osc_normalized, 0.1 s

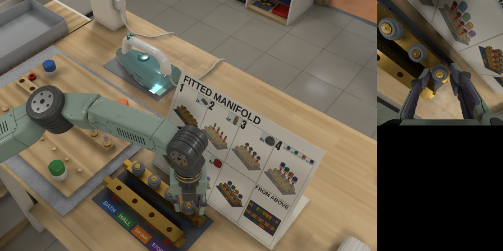R 639 -484 65, 0 0 -100, 69 -72 0, 45. Base. Camera 260 -825 981, 48 43 -76, 65 -76 -1

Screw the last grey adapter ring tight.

[0.000, 0.000, 0.000, 0.000, 0.000, 0.000, 0.60, 0.000, 0.000, 0.000]
